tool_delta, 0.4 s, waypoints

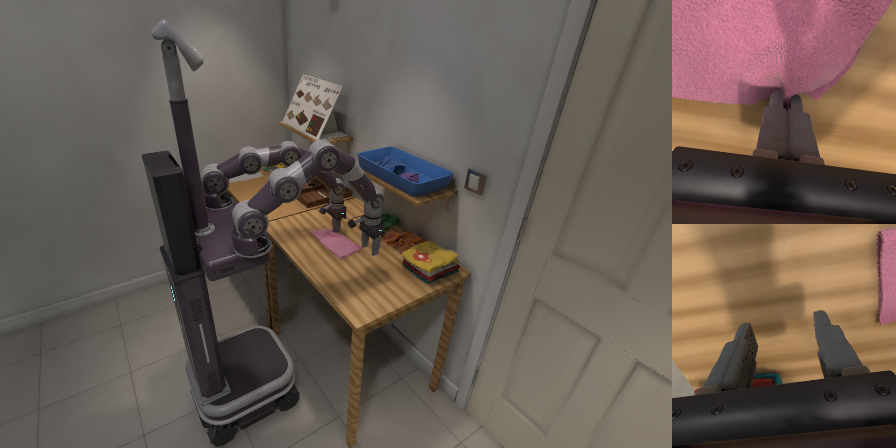R 154 833 1245, 0 100 1, -55 0 84, 56. L 21 925 1545, 1 100 1, -54 0 84, 4. Base. Camera 951, 1 50 86, 100 -2 0

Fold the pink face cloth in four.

R500500500 L502502485500500500496
